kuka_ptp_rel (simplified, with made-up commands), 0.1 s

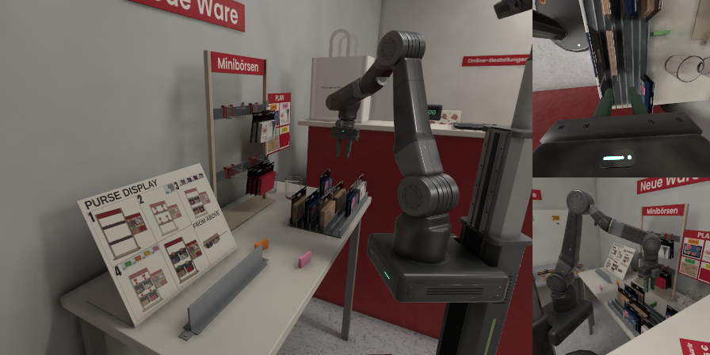R joints 70 30 80 2 69 -131, 177 -490 237, 4 -2 -100, 87 -49 4, 30. Torso joints 524. Base. Camera 534 813 524, -2 -96 -29, -100 2 1

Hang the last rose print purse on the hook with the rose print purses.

PTP_REL {A1 2.15, A2 1.39, A3 0.26, A4 -0.20, A5 -1.19, A6 -2.12}
